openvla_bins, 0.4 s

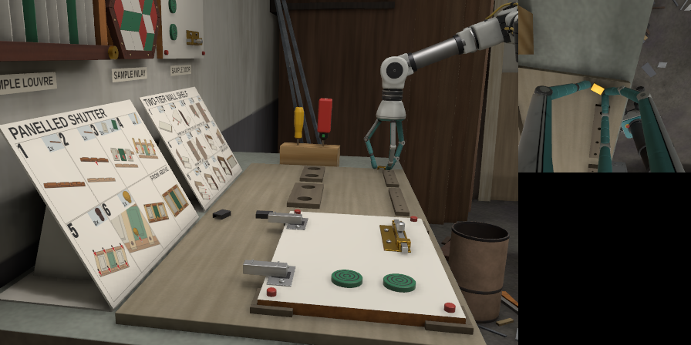R 393 -18 1507, -1 97 23, 85 13 -51, 22, tips 0 -38 200, 6 3 199, -5 5 201. Base. Camera 360, 1 -97 -23

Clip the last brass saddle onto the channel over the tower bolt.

128 128 128 128 128 128 28 128 133 128 128 128 128 126 127 128 128 128 128
